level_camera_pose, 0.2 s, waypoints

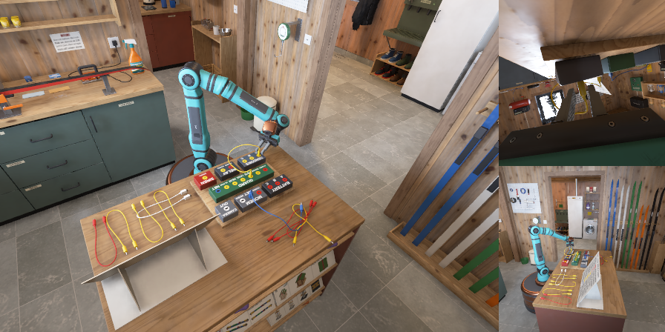R 97 901 1115, -52 30 -80, 84 0 -55, 24. Base. Camera 979, 3 67 74, 100 -4 0
R524725529448530420584500445024 B500500500

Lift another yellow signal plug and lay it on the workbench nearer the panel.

R526723531
